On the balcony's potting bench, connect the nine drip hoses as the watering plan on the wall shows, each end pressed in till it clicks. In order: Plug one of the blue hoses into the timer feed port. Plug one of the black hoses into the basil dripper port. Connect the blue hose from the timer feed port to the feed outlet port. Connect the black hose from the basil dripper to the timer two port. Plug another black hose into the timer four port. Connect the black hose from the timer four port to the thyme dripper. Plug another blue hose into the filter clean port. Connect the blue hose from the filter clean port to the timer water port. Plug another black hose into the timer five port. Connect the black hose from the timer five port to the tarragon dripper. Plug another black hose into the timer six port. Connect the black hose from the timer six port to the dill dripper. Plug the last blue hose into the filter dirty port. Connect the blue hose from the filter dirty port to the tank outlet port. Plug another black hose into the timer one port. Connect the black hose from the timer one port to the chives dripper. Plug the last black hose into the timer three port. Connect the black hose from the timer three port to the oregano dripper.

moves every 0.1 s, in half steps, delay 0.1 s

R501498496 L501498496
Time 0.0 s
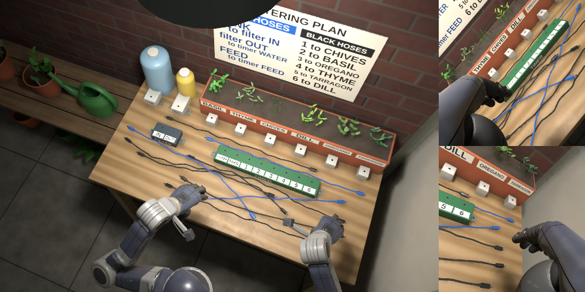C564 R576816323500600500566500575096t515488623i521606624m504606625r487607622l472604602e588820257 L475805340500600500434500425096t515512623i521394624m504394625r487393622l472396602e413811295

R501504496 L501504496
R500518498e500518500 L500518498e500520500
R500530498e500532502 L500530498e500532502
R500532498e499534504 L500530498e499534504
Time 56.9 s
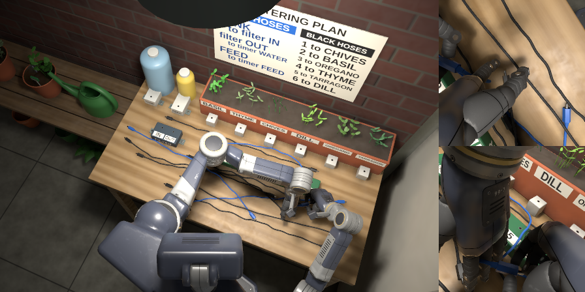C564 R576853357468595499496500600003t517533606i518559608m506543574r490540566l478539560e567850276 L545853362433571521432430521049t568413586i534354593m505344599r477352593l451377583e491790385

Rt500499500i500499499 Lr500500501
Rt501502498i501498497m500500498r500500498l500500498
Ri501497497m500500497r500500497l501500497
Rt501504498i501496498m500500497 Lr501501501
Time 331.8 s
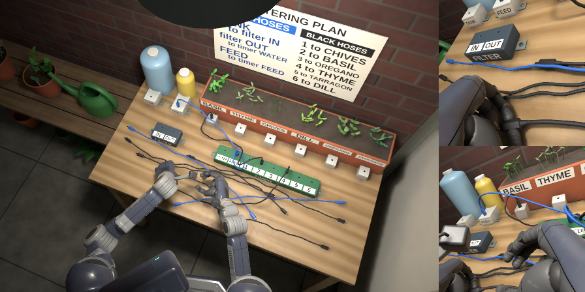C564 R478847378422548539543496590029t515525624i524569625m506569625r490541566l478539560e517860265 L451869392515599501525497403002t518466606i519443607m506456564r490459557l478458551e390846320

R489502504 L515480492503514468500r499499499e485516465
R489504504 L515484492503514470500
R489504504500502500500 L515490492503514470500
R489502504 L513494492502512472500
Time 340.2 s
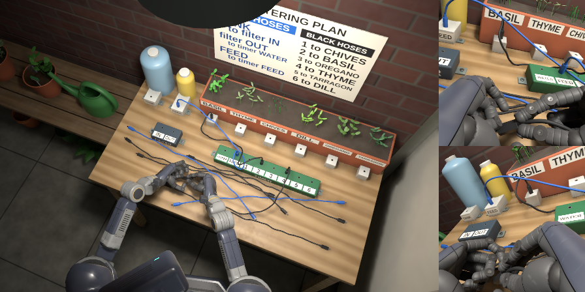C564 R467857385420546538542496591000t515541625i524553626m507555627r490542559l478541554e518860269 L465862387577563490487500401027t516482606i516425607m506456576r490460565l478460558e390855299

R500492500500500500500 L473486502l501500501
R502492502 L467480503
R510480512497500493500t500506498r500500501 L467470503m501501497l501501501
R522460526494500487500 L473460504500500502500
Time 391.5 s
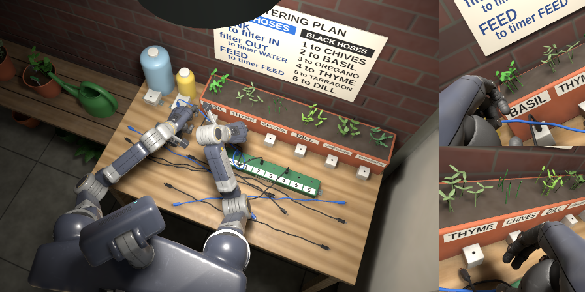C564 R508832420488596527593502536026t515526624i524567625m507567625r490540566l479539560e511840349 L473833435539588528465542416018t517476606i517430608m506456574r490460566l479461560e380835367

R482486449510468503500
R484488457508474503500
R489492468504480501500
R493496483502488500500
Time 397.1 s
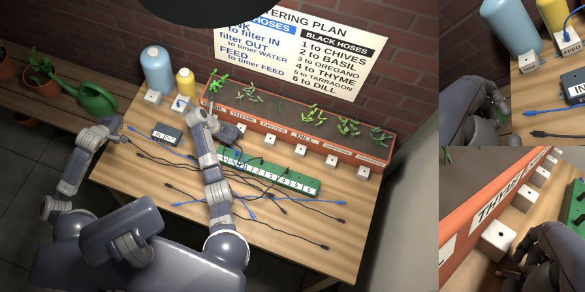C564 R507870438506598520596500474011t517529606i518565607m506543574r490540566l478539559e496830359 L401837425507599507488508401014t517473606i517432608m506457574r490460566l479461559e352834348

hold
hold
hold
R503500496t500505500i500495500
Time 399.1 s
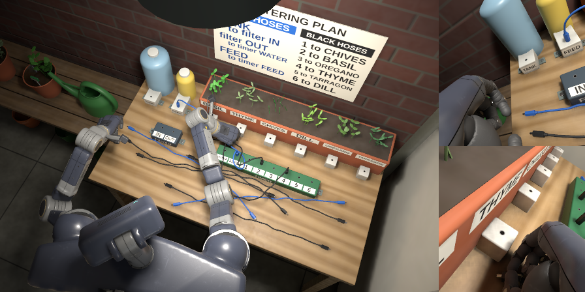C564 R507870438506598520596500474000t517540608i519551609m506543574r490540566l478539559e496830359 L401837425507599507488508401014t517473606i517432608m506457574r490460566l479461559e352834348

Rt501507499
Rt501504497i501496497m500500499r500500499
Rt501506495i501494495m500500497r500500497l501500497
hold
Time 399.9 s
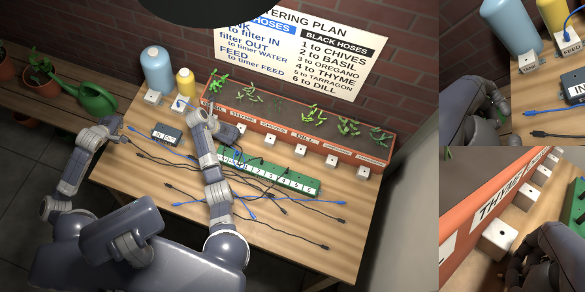C564 R507870438506598520596500474000t517541607i519551608m506544570r490540562l479539556e496830359 L401837425507599507488508401014t517473606i517432608m506457574r490460566l479461559e352834348

Rm500500497r500501497l501501498
Rm500500497l500501498
Rm500500497
Rm500501498r499501499l500501499
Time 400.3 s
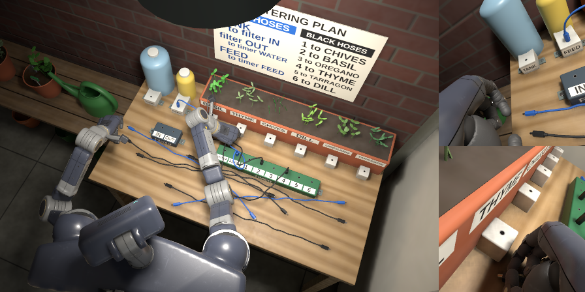C564 R507870438506598520596500474000t517541607i519551608m507544566r491541559l479540553e496830359 L401837425507599507488508401014t517473606i517432608m506457574r490460566l479461559e352834348

Rr499501499l500501499
Rr499501499
Rr500501499
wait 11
Rt501504497i501496497m500500501r500500501l500500501
Rt501497499i500504499m500500502r500499504l500500502
Rt501489500i499512499m500499507r500497505l501498505
Rt500488500i498513500m500499504r500499506l500499503
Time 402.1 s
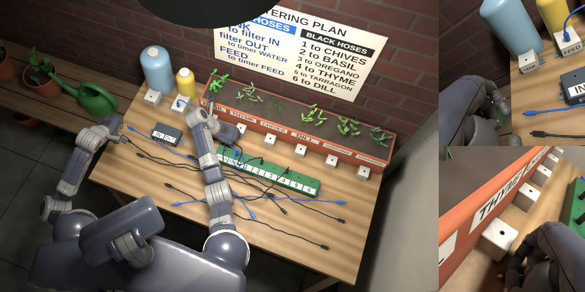C564 R507870438506598520596500474000t517541607i519552608m507545566r490542559l478541553e496830359 L401837425507599507488508401014t517473606i517432608m506457574r490460566l479461559e352834348

Rm500500503
Rm500500504r500501503l500500502
Rr500500502
hold
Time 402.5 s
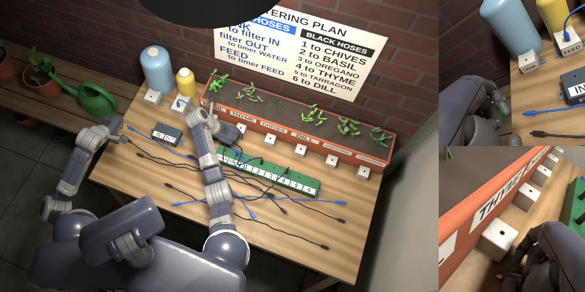C564 R507870438506598520596500474010t517529607i517565608m507544572r490541565l478540557e496830359 L401837425507599507488508401014t517473606i517432608m506457574r490460566l479461559e352834348

Rl500500501
hold
hold
Rl501499501
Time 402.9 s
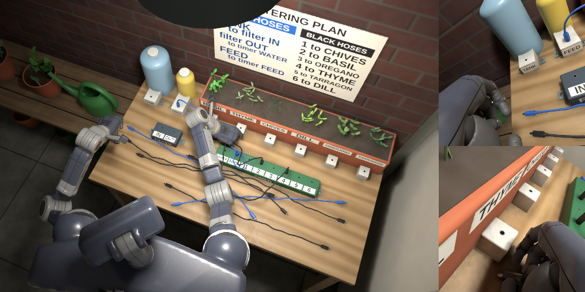C564 R507870438506598520596500474011t517529607i517565608m507544574r490540566l478540558e496830359 L401837425507599507488508401014t517473606i517432608m506457574r490460566l479461559e352834348

hold
hold
R501500496498500500500
R499504496496500501500
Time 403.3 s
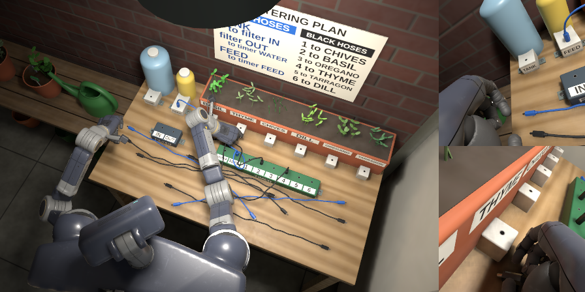C564 R507870438506598520596500473011t517529607i517565608m507544574r490540566l479539559e496830359 L401837425507599507488508401014t517473606i517432608m506457574r490460566l479461559e352834348

R499508496493500503500
R501508496493500503500
R501508496494500501500
R499508496494500501500
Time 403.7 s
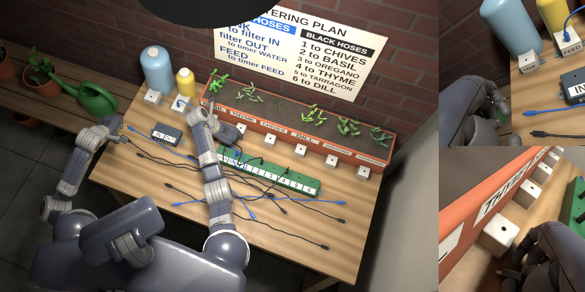C564 R506872437504599515596500474011t517529607i517565608m507544574r490540566l479539559e495828360 L401837425507599507488508401014t517473606i517432608m506457574r490460566l479461559e352834348

R499508496493500503500r500500501
R499508494495500503500
R499506494496500501500
R501502496l500500501
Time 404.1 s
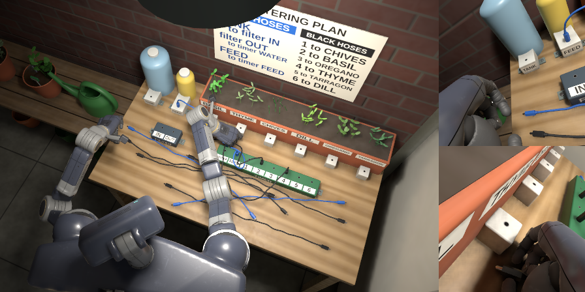C564 R506874437503599511596500474011t517529607i517565608m507544574r490540566l479539559e495826361 L401837425507599507488508401014t517473606i517432608m506457574r490460566l479461559e352834348

hold
hold
hold
hold
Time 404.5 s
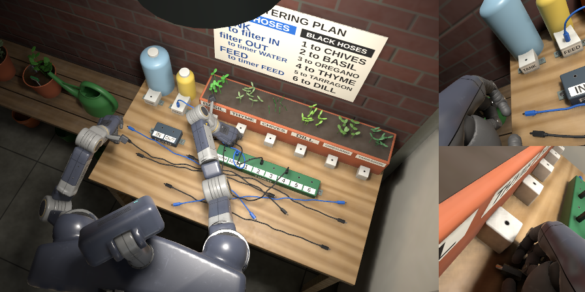C564 R506874437503600509596500474011t517529607i517565608m507544574r490540566l479539560e494825362 L401837425507599507488508401014t517473606i517432608m506457574r490460566l479461559e352834348

hold
R501506496500500500500
R499512496498500500500
R498510498r499500500
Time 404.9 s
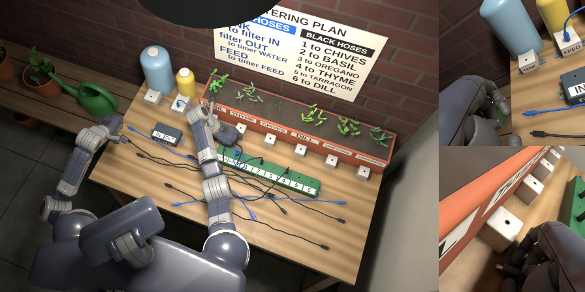C564 R506875437503600508596499474011t517529607i517565608m507544574r490540566l479539560e494824362 L401836424507599507488508401014t517473606i517432608m506457574r490460566l479461559e352834348

hold
R501504496l499500500
hold
hold
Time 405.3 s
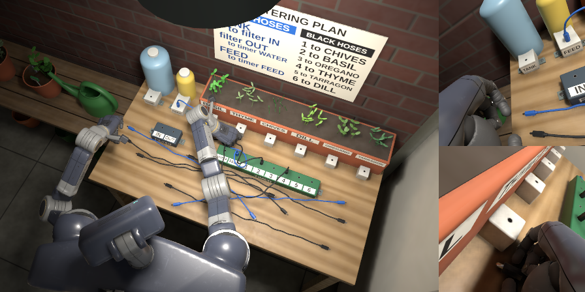C564 R505875437503600508597499474011t517529607i517565608m507544574r489540566l479539559e494824363 L401837425507599507488508401014t517473606i517432608m506457574r490460566l479461559e352834348

Rt500505500i500495500r501500500
Rl501500500
Ri501495500
Rt501499500i501495500
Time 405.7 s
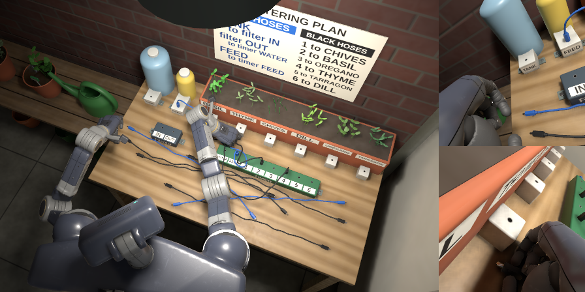C564 R505875437503600508597499474005t517533607i518561608m507544574r490540566l479539559e494824363 L401837425507599507488508401014t517473606i517432608m506457574r490460566l479461559e352834348

Rt500497500i501495500
Rt500498499i500499499
Rt500504498i500497498m500500499r500500499
Rt500506498i500496498m500500497r500500497l500500498
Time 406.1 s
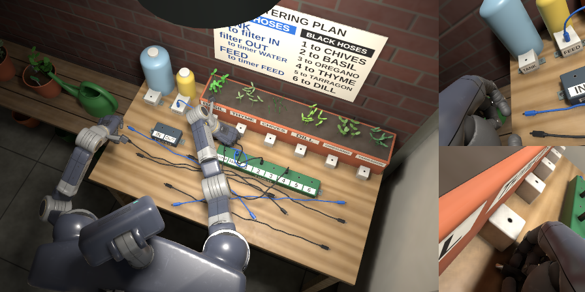C564 R505876437503600508597499474006t517530606i519558608m507544574r490540566l479539559e494824363 L401837425507599507488508401014t517473606i517432608m506457574r490460566l479461559e352834348

hold
Rm500500497r500500497l500500498
Rm500500497r500500497l500500498
Ri501496498m500500497l500500498
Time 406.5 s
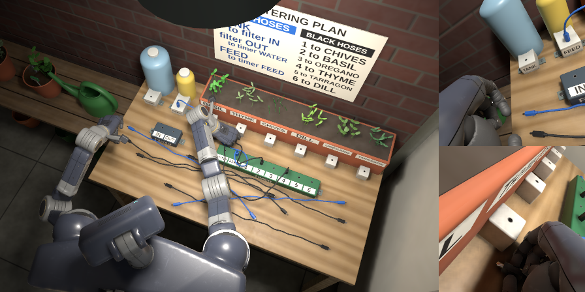C564 R505876437503600508597499474002t517533606i518557608m507544570r491540563l479539556e494824363 L401837425507599507488508401014t517473606i517432608m506457574r490460566l479461559e352834348

Rt501504498m500500497r500500497l500500498
hold
Rm500500497r499501497l500501498
hold
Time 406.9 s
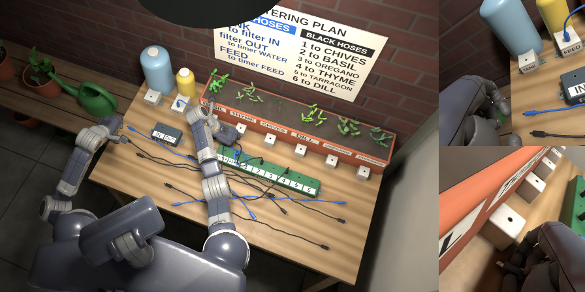C564 R505876437503600508597499474002t518534606i519557607m507544567r491540560l479540554e494824362 L401837425507599507488508401014t517473606i517432608m506457574r490460566l479461559e352834348

hold
hold
R501484494m500501499r500501499l500501499
R499466494
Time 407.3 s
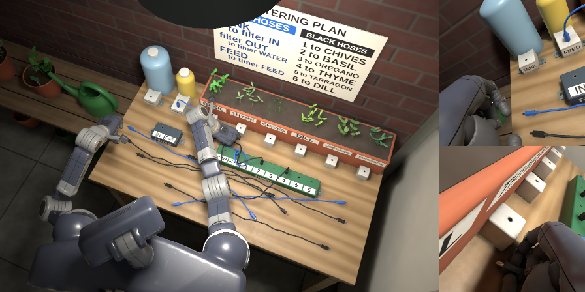C564 R505876437503600508597499474002t518534606i519557608m507544565r490541558l479541553e494824362 L401837425507599507488508401014t517473606i517432608m506457574r490460566l479461559e352834348

R499448492502496500500
R500436490502492500500t499502499i500497499m500500501
R496428483500486500500m500499502r500500501l500499501
R491424478500480500500m500499503r500500502l500499502
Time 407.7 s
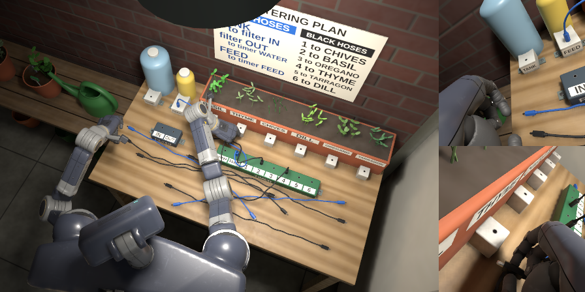C564 R505864435502600509598500478002t518534606i518557608m507545565r490542558l479542552e495826361 L401837424507599507488508401014t517473606i517432608m506457574r490460566l479461559e352834348

R479438466500472502500
R464456456500466502500e477544464
R457468449502464500500i501496498e449550452
R458474447502466500500e449544450
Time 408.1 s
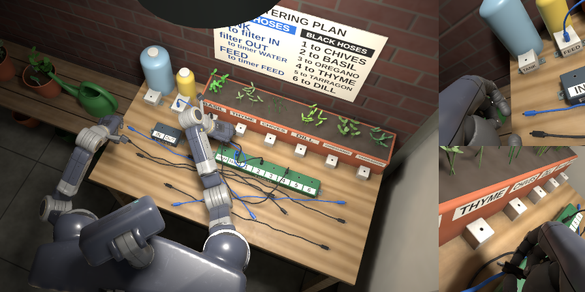C564 R498851427499600510600501501002t517534606i518558608m507544567r490542560l478541554e495833356 L401837425507599507488508401014t517473606i517432608m506457574r490460566l479461559e352834348

R457482449500466500500t501503499i501495498m500500499r500500499e465536454
R454490455500464500500m500501499l500500499e480530460
R449498462502464500500m500501498r500501498e489526466
R444504469502464500500t500504498
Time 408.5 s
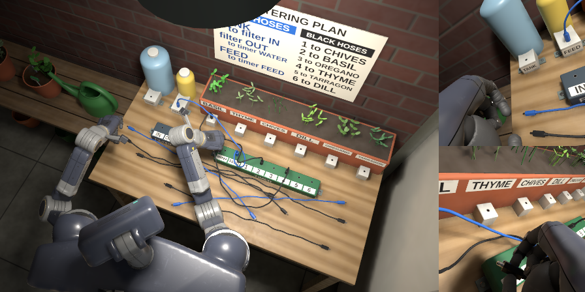C564 R488848417496599510596501528002t518534607i519557608m507544566r490542559l478541554e487842345 L401836424507599507488508401014t517473606i517432608m506457574r490460566l479461559e352834348

R442508471500464500500t500503499i501497499
R441512473500464502500t500502499m500499501r500500501
R441514475502464502500m500499502r500499502l501500501
R439512475502464502500i500497498
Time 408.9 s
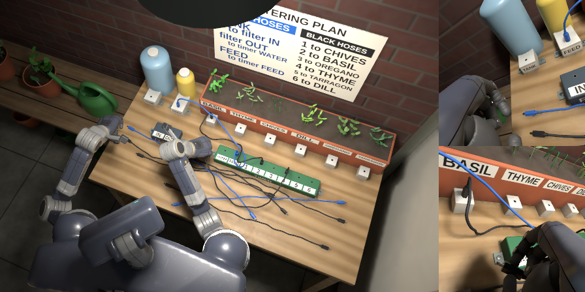C564 R475850411493599510585501553002t518533607i519557609m507544566r490542558l478541553e486847338 L401837425507599507488508401014t517473606i517432608m506457574r490460566l479461559e352834348

R441512473500466502500
R441514473500464500500
R441514475502464500500
R439516475502466502500
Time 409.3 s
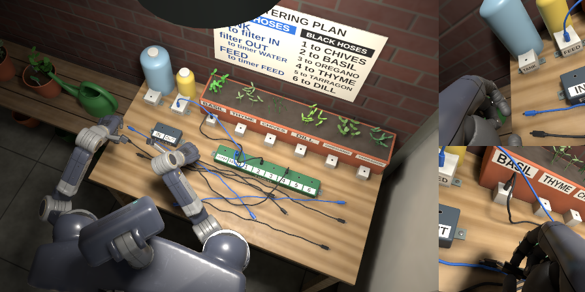C564 R461854405490599508567501574002t518533607i519557608m507544567r490541560l479541554e486850333 L401837425507599507488508401014t517473606i517432608m506457574r490460566l479461559e352834348

R435528476502468502500
R432542480500470502500
R436552484500476502500
R441556489502482502500
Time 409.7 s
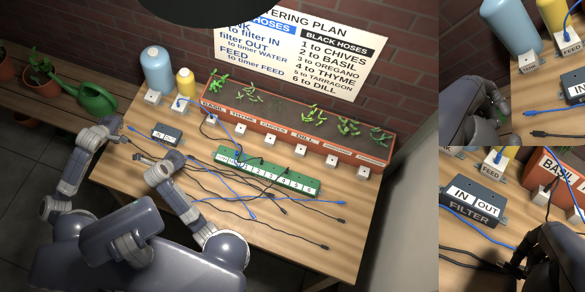C564 R444863400487599505546501589002t518533607i519557608m507544567r490541560l479541554e486853326 L401837424507599507488508401014t517473606i517432608m506457574r490460566l479461559e352834348

R455554491502486500500
R467550493500490500500
R484542496t500503498i500496498
R497530495i500497499m500500501
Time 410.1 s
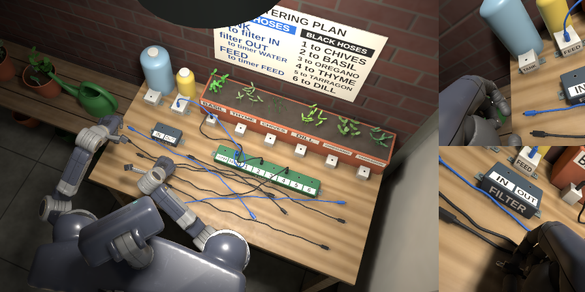C564 R436874399487599505539501592002t518534606i518557608m507544567r490541560l479541554e487855323 L401837425507599507488508401014t517473606i517432608m506457574r490460566l479461559e352834348

R501514496l500500501
R502504498502498500500t500502499
hold
hold
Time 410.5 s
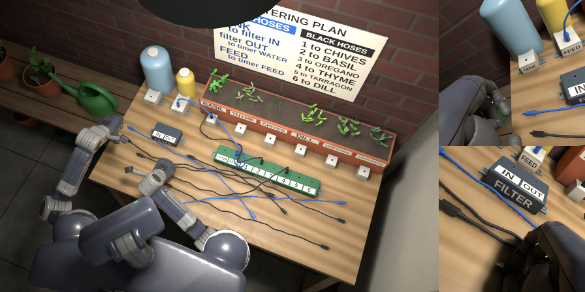C564 R436876399487599505538500593002t518534606i518557608m507544568r490541560l478541555e488855322 L401836424507599507488508401014t517473606i517432608m506457574r490460566l479461559e352834348

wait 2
Rt500501500i500499500
Rt500499500i500501500
Rt500498500i500502500
Rt500496501i500504500
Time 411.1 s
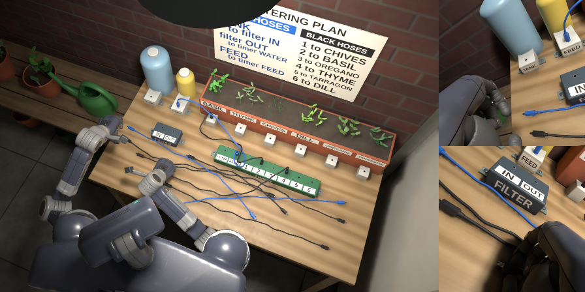C564 R436876399487599505538500593003t517533606i518558608m507544568r490541560l478541555e488855322 L401837424507599507488508401014t517473606i517432608m506457574r490460566l479461559e352834348

Rt500495501i499505500
Rt500494500i499507500m500500503r500500502l500500502
Rt500494500i499507500m500500504l501498503
Rm500500505
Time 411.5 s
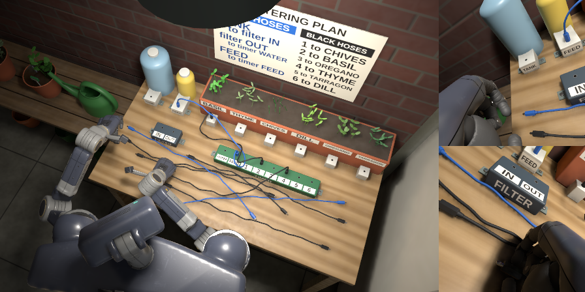C564 R436876399487599505538500593011t518528606i518564607m507544570r490541561l478540556e488855322 L401837425507599507488508401014t517473606i517432608m506457574r490460566l479461559e352834348

Rr500500502l500499503
R502496498i500501500r500499504l500500502
R503474496t500503500i501497500m499500500r500499502l500501500
R507450495500500502500t500504499i501495499m500500497r500500498l501500497
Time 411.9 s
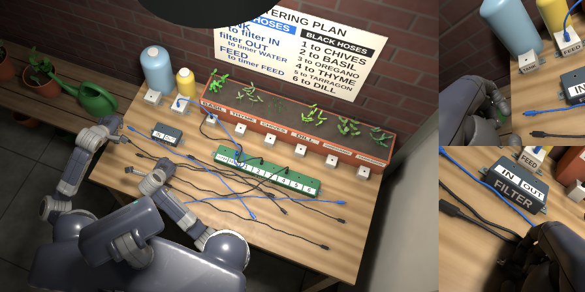C564 R437875399487599505538500593015t518525606i517567607m507544573r490541565l478539559e488855322 L401837425507599507488508401014t517473606i517432608m506457574r490460566l479461559e352834348

R525436484503500507500i500496499l501500497
R547432471506500513500t499500500i499500500m500500502r500500502l500500502
R562434463506500515500t500501500i500499500m500500502r500500502l500500502
R567436462506500515500t500500501i500502501m500500502
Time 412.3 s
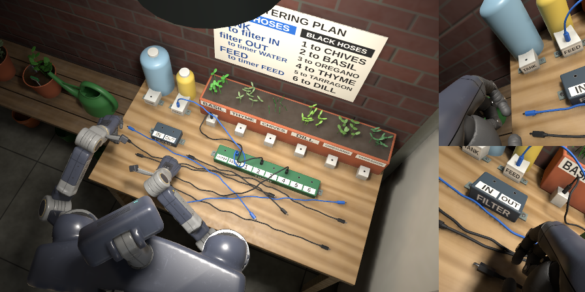C564 R445860394479597508538500593010t517529605i518564607m506543573r490541565l479539559e491857320 L401837424507599507488508401014t517473606i517432608m506457574r490460566l479461559e352834348

R567436462506500515500m500500501r500500501l500500501
R567436462506500515500
R565438461506500515500
R562440463506500515500
